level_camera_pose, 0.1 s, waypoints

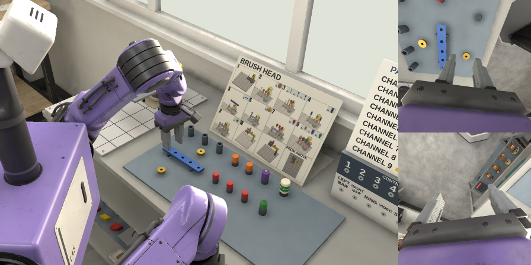R -4 668 402, 0 100 0, 3 0 100, 94. L -79 842 1044, -1 100 1, -73 0 -68, 38. Base. Camera 1001, 0 61 79, 100 0 0
R499667351500600500503500600094 L480711511499600501427500432038 B500500500

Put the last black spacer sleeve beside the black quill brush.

L487719499500600500427500432038
